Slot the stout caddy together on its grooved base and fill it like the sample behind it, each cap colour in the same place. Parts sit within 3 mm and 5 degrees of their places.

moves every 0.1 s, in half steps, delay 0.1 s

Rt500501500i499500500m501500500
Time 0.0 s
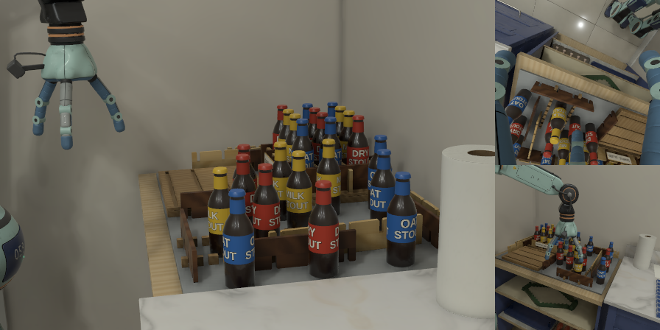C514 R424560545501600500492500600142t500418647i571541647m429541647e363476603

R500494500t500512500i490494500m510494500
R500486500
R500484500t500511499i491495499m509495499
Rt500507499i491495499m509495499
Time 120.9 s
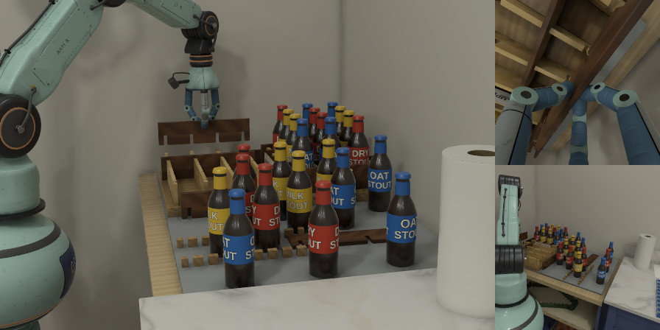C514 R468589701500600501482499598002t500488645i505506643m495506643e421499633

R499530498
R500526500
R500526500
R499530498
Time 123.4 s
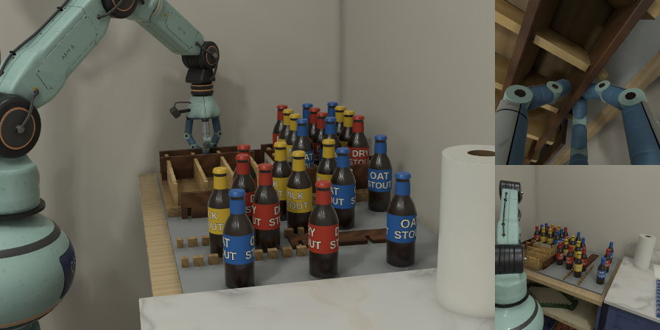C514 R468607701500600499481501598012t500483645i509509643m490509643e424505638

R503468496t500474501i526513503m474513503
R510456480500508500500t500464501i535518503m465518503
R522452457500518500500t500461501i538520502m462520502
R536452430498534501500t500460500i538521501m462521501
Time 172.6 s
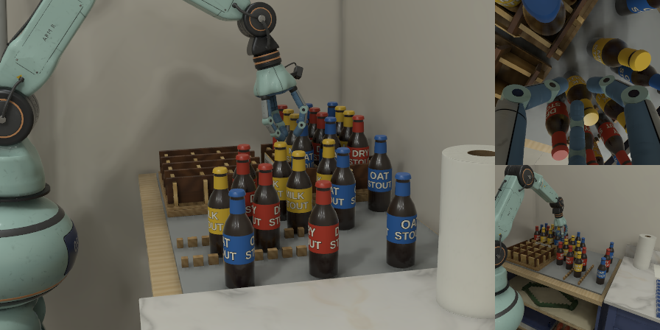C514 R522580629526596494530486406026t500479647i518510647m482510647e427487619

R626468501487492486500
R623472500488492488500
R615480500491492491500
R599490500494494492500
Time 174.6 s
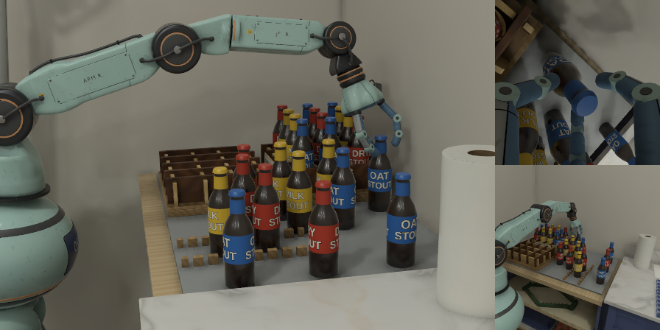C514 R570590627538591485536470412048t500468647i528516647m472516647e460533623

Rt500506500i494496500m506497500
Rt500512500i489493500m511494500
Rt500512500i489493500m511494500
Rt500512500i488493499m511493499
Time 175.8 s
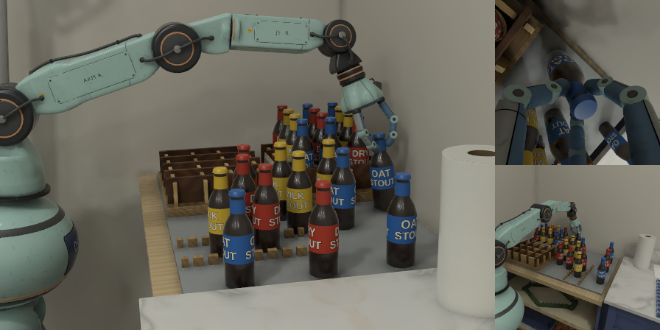C514 R570588627538591485536470412020t500481645i515509645m483509645e460533623

R481420507500500496500t500528483i468481474m534481472
R478396510500500496500t500529481i467480472m536481470
R475382512500498496500
R470382516
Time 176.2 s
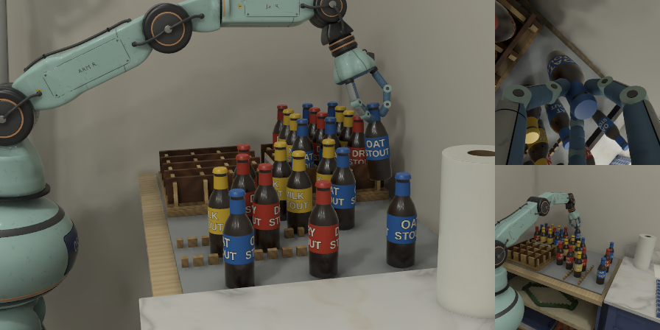C514 R566569629541590485535469412020t500482645i515509645m484509645e456523624

R462382522
R451394536500498500500
R437406549501498502500
R422422560501498506500
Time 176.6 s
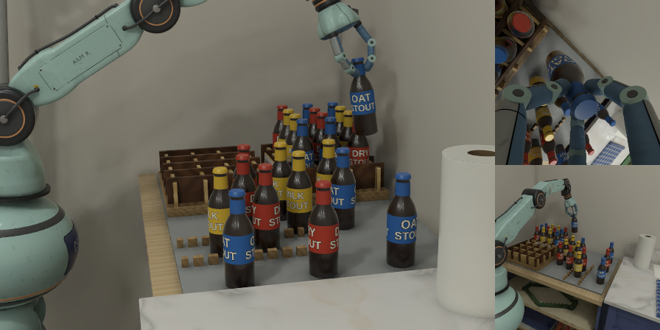C514 R557545635542590485536469412020t500482645i515509645m484509645e450512625

R416438570500498509500
R412452576500496509500
R408462578502496508500
R407470579503496505500
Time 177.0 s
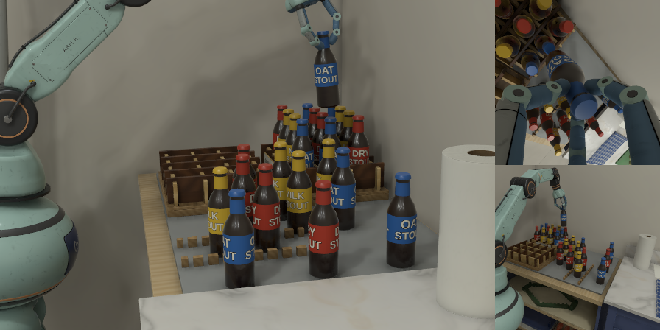C514 R538533651537592487540471413020t500482645i515509645m484509645e437499630

R405476580502496504500
R407478581502494504500
R407478581503494505500
R407482581503494505500
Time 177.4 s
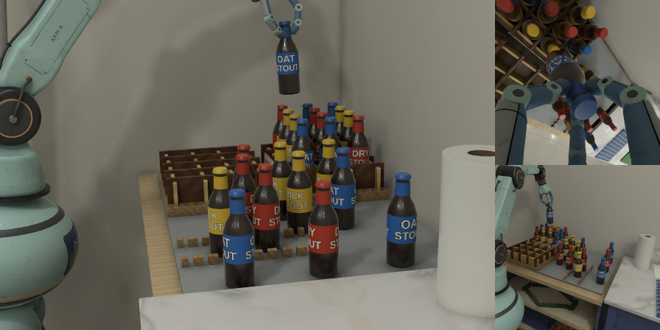C514 R518528668535593489544473414020t500482645i515509645m484509645e422488633

R407488581
R407502581502496504500
R410518577502496504500
R423544567502496504500i468479473m535480470
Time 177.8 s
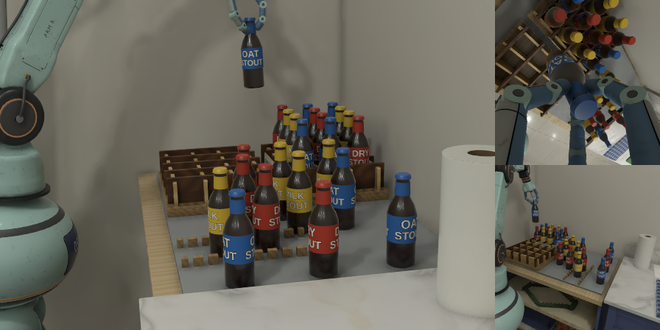C514 R497528685533594491547475416020t500482645i515509645m484509645e411482636

R440568552
R464594532501498502500
R483608515
R494606505
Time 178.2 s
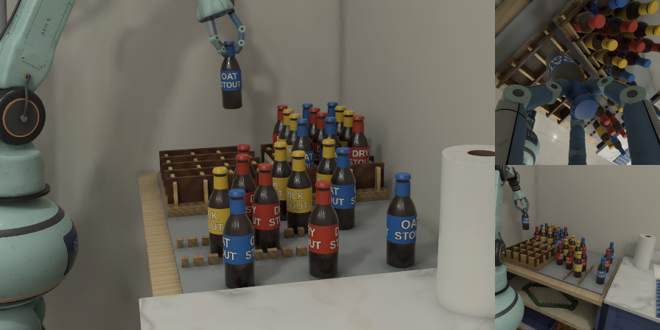C514 R486545695533594492549476416020t500482645i515508645m484509645e406480638

R498590501
R499568498
R499546498
R500522500
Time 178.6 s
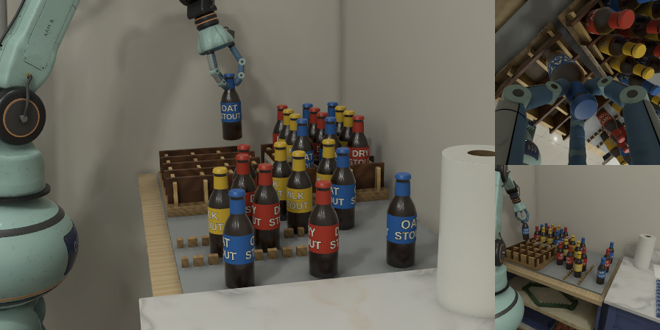C514 R486564695532594492549476416020t500482645i515508645m484509645e407482640

R500504500
hold
hold
hold
R500516500499500503500
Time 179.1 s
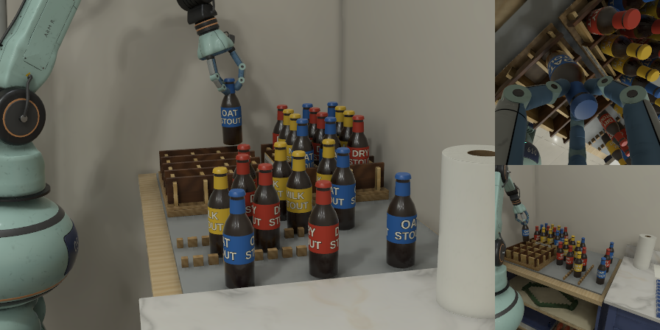C514 R486565695532594492549476416020t500482645i515508645m484509645e408482640

R500536500497500504500
R500554500
R500558500
R499554498
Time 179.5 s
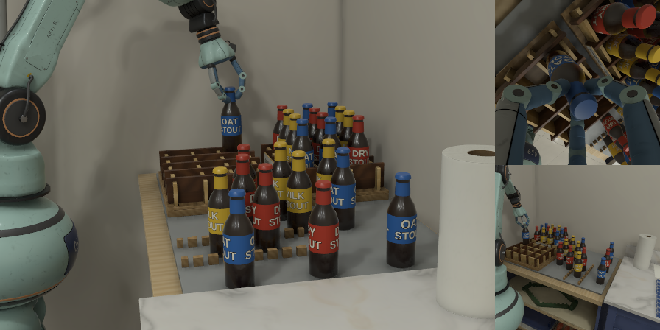C514 R486573695531595491550476417020t500482645i515508645m484509645e410484642

R499544498
R498530501
R498522501
hold
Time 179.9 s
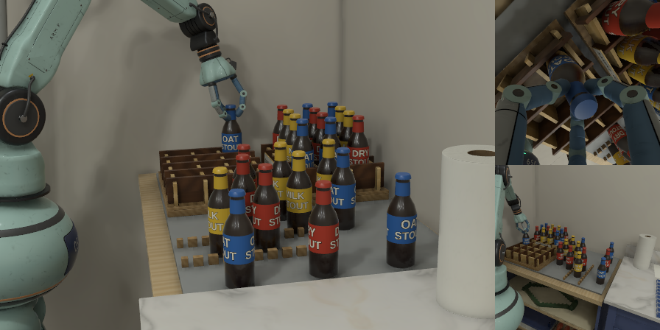C514 R486583695531595491550476417020t500482645i515508645m484509645e412486645

R500500500
R500498500
hold
R500500500t500522487i475483482m528483479
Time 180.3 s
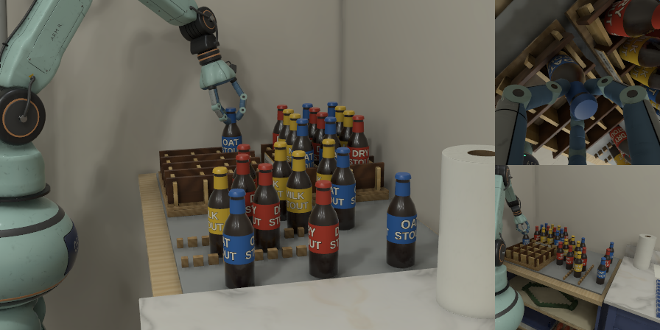C514 R486585695531595491550476417020t500482645i515509645m484509645e413486645

Rt500508497i491494496m511494495
Rt500499500i501500500m499500500
Rt500497500i502502500m497502500
Rt500495500i503502500m496502500
Rt500487500i511507500m489506500
Rt500489501i513508501
Ri510506501
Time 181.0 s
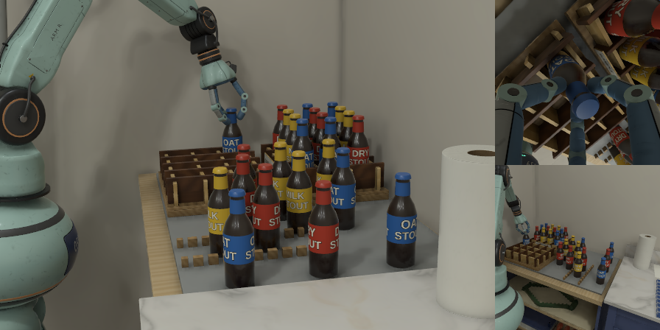C514 R486585695531595491550476417032t500475646i520512646m479512646e413486645

Ri504502501m497502501
hold
Ri499499500
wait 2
R500484500
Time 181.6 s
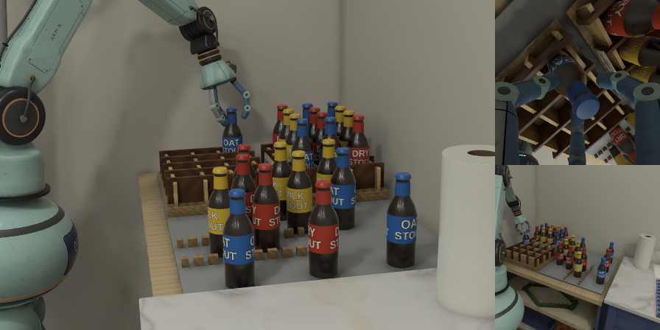C514 R486585695531595491550476417050t500467646i529517647m471516647e413486645

R500466500
R499444498
R503430492
R516426473501502502500
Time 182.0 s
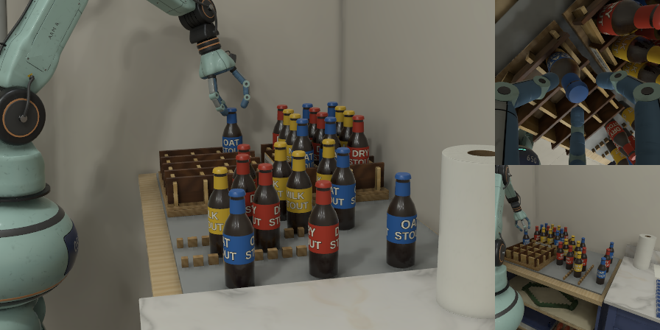C514 R486576695531595491550476417050t500467646i529517647m471516647e411485643

R532430450502502504500
R548448423503504505500
R559470404504506505500
R565488397505508506500
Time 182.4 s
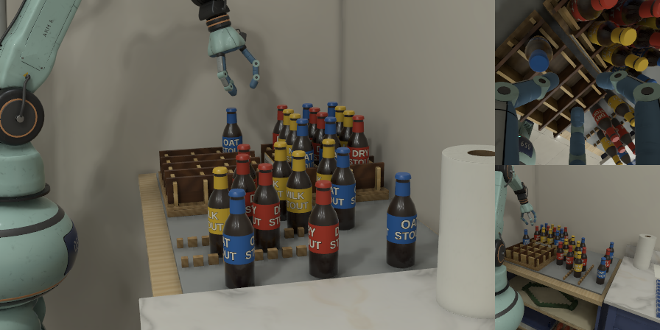C514 R494563682528596492548479415050t500467646i529516647m471516647e410482636

R564500395506508508500
R564510395506508508500
R566512394506508508500
R564514395506510508500
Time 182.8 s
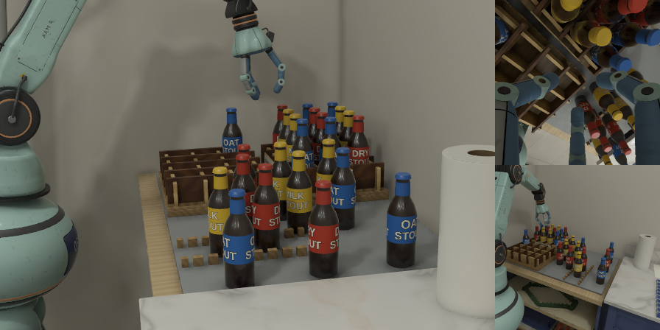C514 R508563660522598496544486411050t500467646i529516647m471516647e416482628

R564514395506510508500
R562514396504510509500
R564516395504510509500
R565516397503508507500
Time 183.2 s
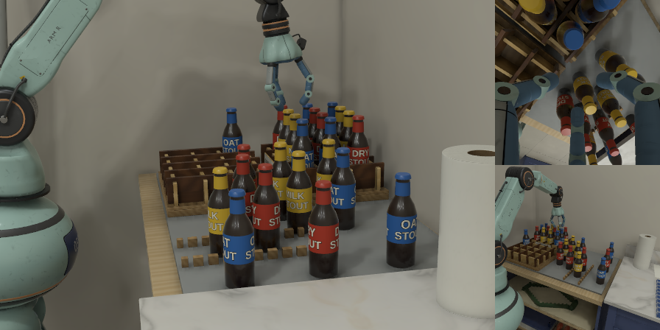C514 R522566637514599499538493408050t500467646i529516647m471516647e427488622

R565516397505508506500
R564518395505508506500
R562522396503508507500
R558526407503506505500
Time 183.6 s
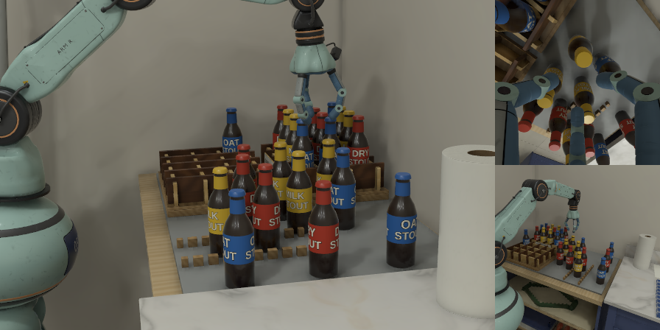C514 R536570614508600502533499406050t500467646i529516647m471516647e442500613

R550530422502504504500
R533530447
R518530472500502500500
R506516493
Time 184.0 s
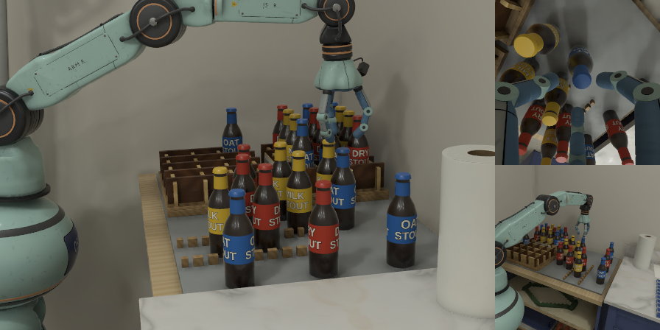C514 R545576600505600503531501405050t500467646i529516647m471516647e455518604

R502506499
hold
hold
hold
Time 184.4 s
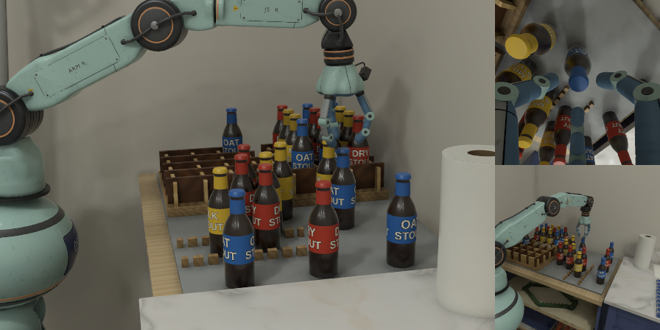C514 R545578599506600503530501405050t500467646i529516647m471516647e456520604

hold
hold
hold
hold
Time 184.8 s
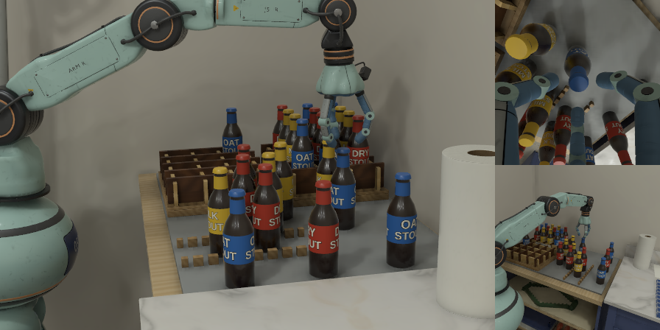C514 R545578599506600503530501405050t500467646i529516647m471516647e455520604

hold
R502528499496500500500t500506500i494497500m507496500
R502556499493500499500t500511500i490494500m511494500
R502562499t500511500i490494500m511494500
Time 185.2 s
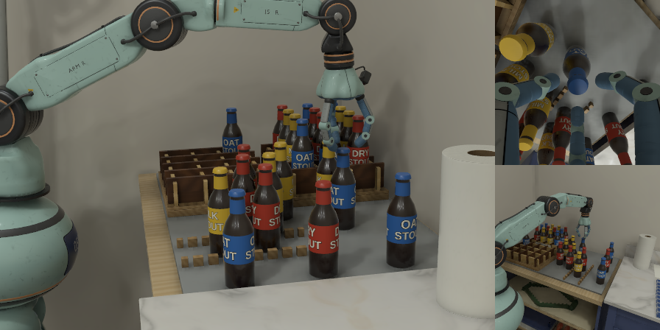C514 R546582599506600501530499405044t500470646i526515647m474515647e455520604

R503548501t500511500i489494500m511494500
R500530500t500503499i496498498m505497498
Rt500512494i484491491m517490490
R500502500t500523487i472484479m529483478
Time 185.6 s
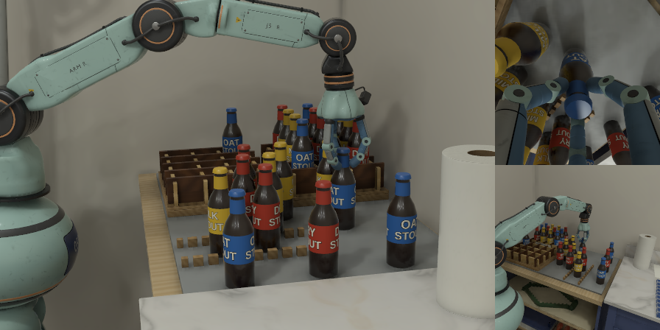C514 R546590599506600500530498405024t500480646i518510646m484510647e456520605

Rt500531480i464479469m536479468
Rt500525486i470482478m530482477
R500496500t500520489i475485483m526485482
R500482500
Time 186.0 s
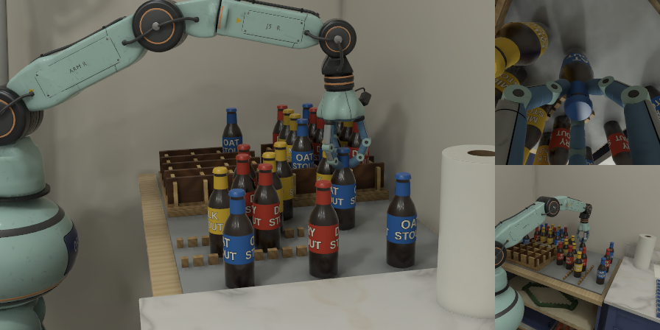C514 R546591599506600500530498405020t500482645i516510645m485509645e456520605

R500464500t500521488i473483481m528484480
R498438501t500524486i470482477m531482476
R496418500499500498500t500527483i467480473m534481472
R496392500499500494500t500528482i466479471m535480470
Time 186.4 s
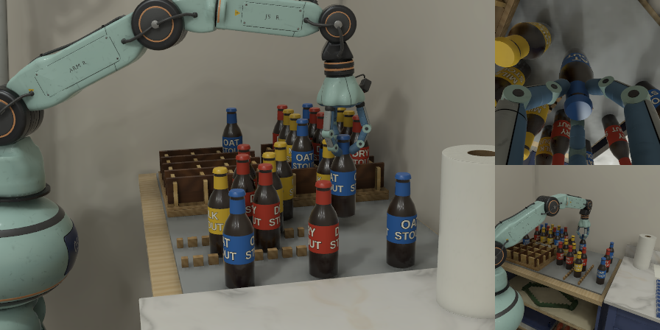C514 R546581599506600500530498405020t500482645i516510645m485509645e455519605

R493378503500500491500
R483374515498500492500t500528482
R472386531
R455402554501502502500
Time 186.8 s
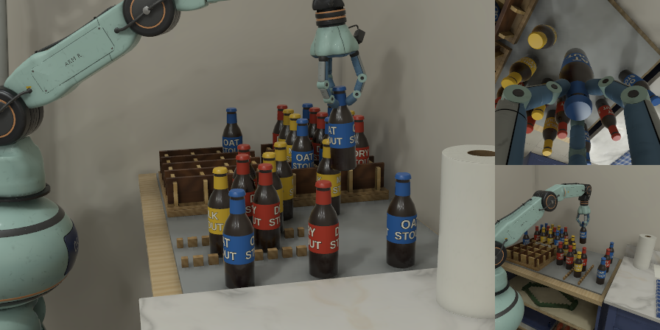C514 R543556601512599499530496405019t500482645i515509645m485509645e452513605

R441422572
R428440587502502508500
R423458595501504511500
R424476597502504508500
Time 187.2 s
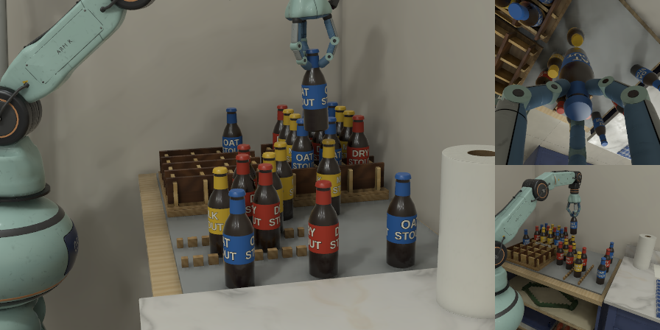C514 R530540617508600500528497404019t500482645i515509645m485509645e442500612

R422484598502504504500
R420488599501504502500
R420490599501504502500
R422490598501504502500
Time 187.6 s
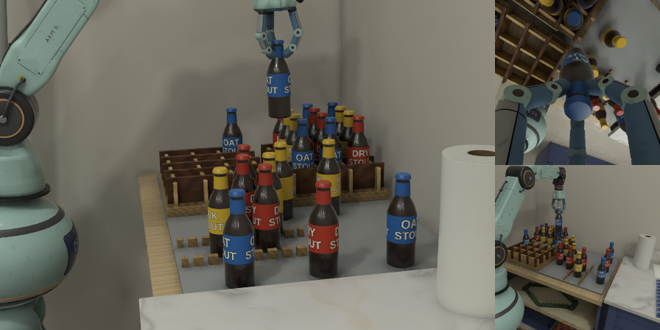C514 R512538639506600500525498403019t500482645i515509645m485509645e427487620

R422490598501506502500
R422490598
R420492599503504501500
R422496598503504501500
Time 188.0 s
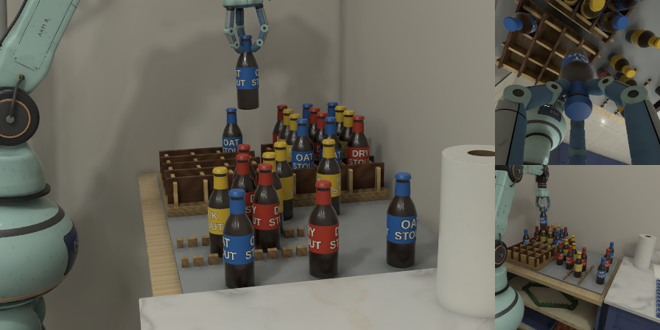C514 R495536660505600500522498402019t500482645i515509645m485509645e414480625

R422502598501504502500
R425516595501504502500
R428536591501504502500
R439560577i467478472
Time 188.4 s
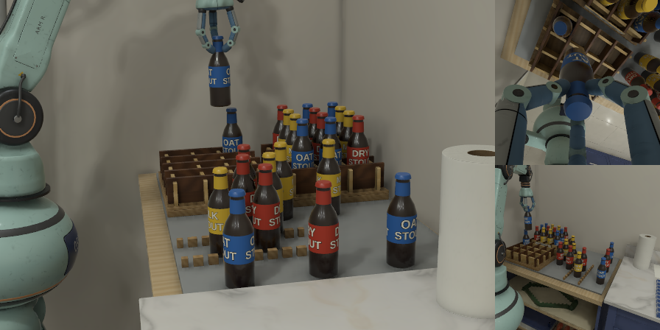C514 R478539681505600500519499402019t500482645i515509645m485509645e406478629

R453582560
R474592534502502499500
R491588513
R498570501
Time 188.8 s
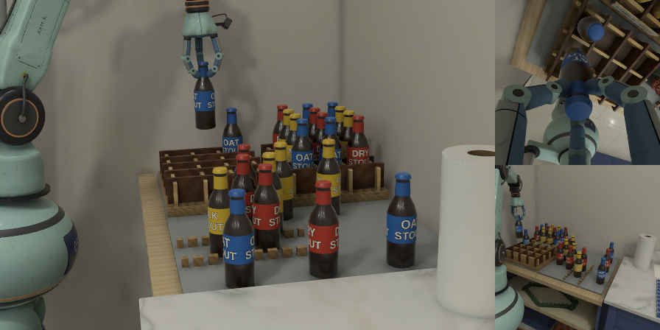C514 R469557692505600500517499402019t500482645i515509645m485509645e404478633

R499548498
R499522498
hold
hold
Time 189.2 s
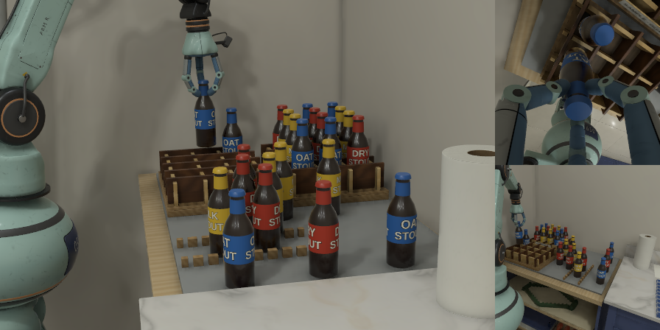C514 R469566692505600500517499402019t500482645i515509645m485509645e405479635

hold
hold
R500516500
R500536500
R500552500
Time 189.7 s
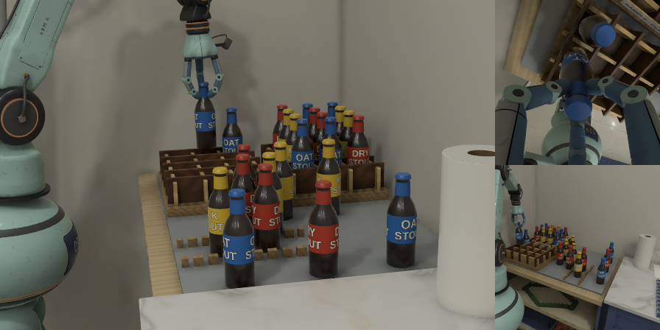C514 R469569692505600500517499402019t500482645i515509645m485509645e406479635

R500558500
R500550500
R499540498
R500530500
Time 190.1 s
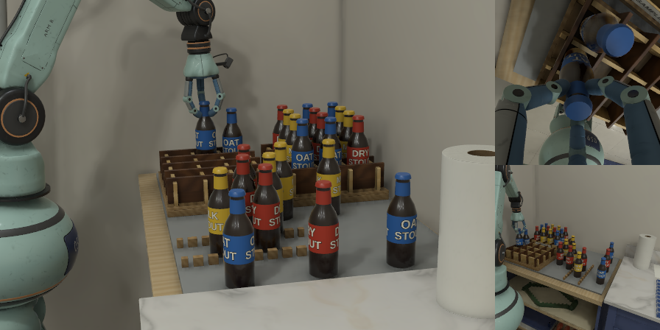C514 R469581692505600500517499402019t500482645i515509645m485509645e409481638

R500522500
R500510500
hold
hold
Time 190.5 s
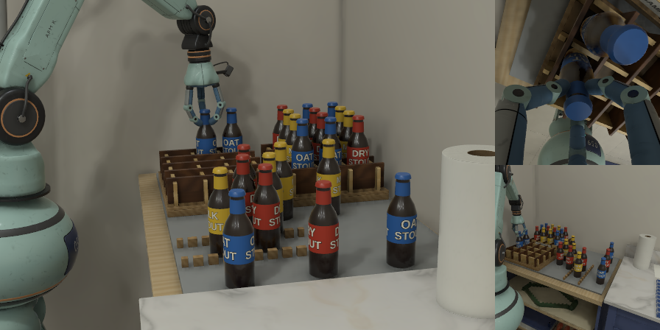C514 R469585692505600500517499402019t500482645i515509645m485509645e410483639

R499496498
R497494499
R497498499
R497502499
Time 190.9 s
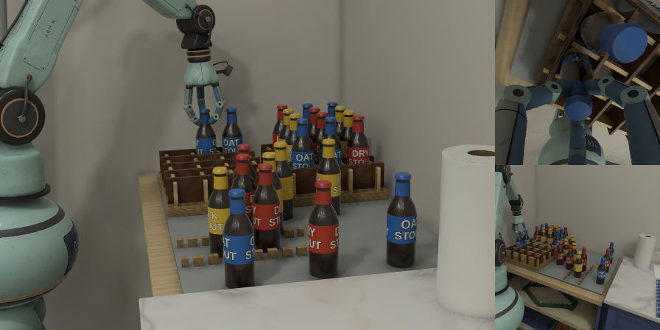C514 R469585692505600500517499402019t500482645i515509645m485509645e410482639

hold
hold
R500502500t500515492i482487489m520489488
Rt500501500i499500500m501500500
Rt500498500i502501500m498501500
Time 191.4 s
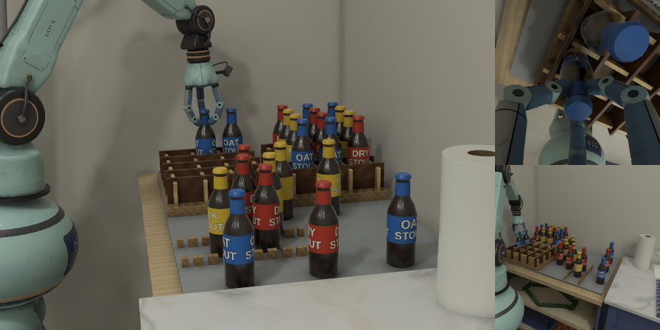C514 R469585692505600500517499402019t500482645i516509645m485509645e410482639

Rt500496500i503502500m497502500
Rt500489500i509505500m489506500
Rt500486501i511507501m487507501
Rt500491501i510506501m490506501
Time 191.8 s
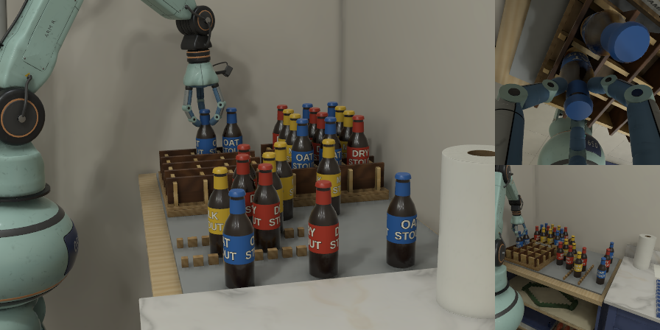C514 R469585692505600500517499402029t500476645i520512645m481511645e410482639

Ri505503501m495503501
hold
hold
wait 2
R500486500
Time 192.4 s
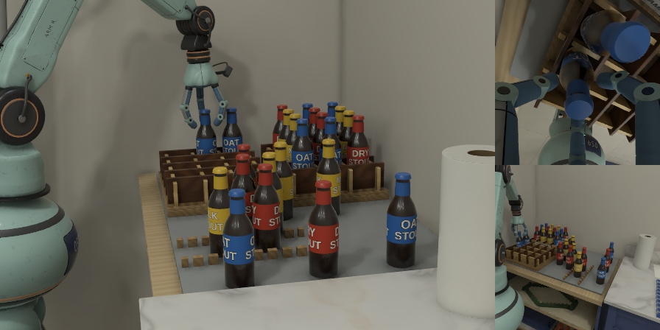C514 R469585692505600500517499402050t500467646i529517647m471517647e410482639

R499468498
R501448497
R503436492
R508436470
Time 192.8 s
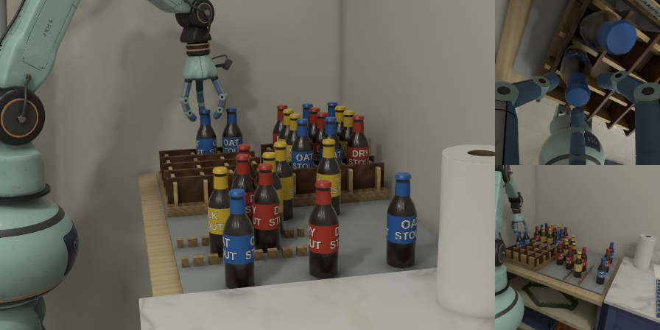C514 R469579692505600500517500402050t500467646i529517647m471517647e408481637

R518442443499500503500
R527460417
R534478398
R534494389501500502500
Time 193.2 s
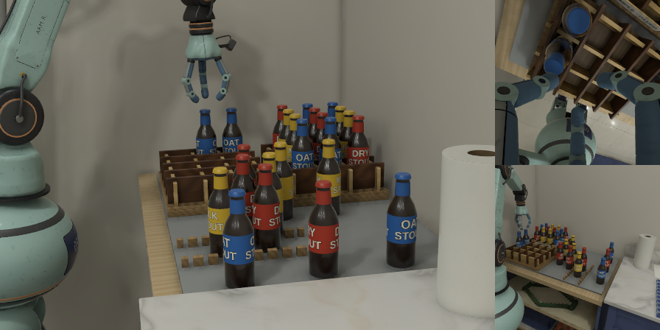C514 R473567680504600500517500402050t500467646i529517647m471517647e405478630

R535502386
R535508386499500503500
R536512388
R538514387
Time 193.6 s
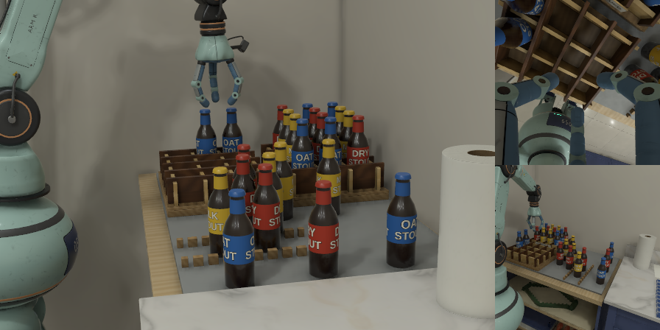C514 R480567656503600501517501402050t500467646i529517647m471517647e404476622

R536516388498500501500
R534518389
R533520392498500501500
R533522401498500501500
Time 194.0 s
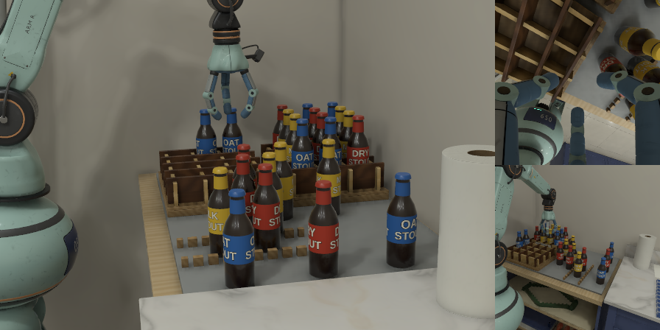C514 R488570632502600501517501402050t500467646i529517647m471517647e408477616

R527526417
R519530445
R508528474
R503518492
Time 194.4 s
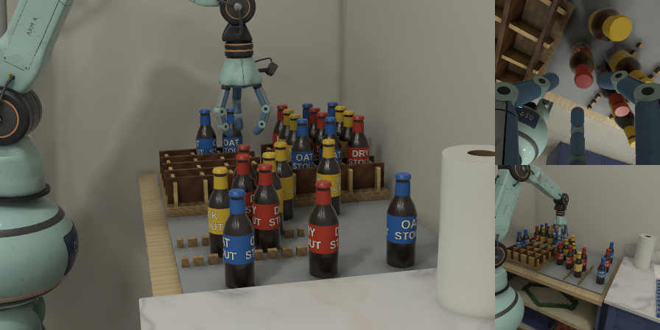C514 R495576614501600501517501402050t500467646i529517647m471517647e414479611

hold
hold
hold
R499530498t500511500i490494500m511494500
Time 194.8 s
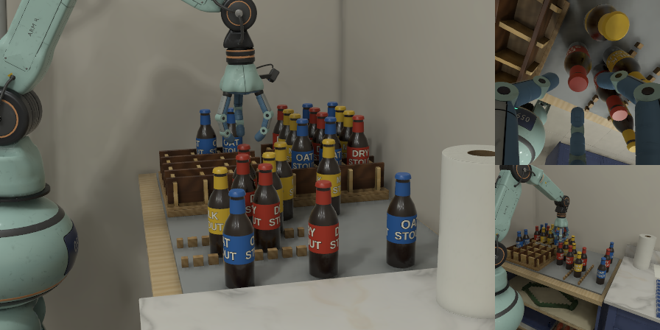C514 R495578613501600500517500402050t500467646i529517647m471517647e415480611

R499558498
R502562499t500511501i490494500m511494500
R500548500t500511501i489493500m510494500
R500526500500500500500t500507497i490494495m511494495
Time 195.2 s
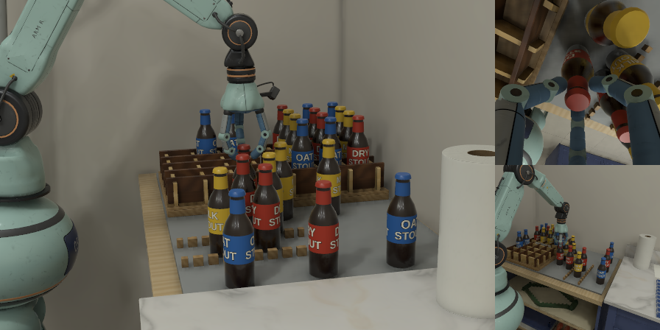C514 R495589613501600500517500402027t500479647i519511647m482511647e419482611

R500508500t500518490i477487486m523486485
Rt500526483i469482475m532481474
Rt500528483i467481474m533481473
Rt500529481i466479471m535480470
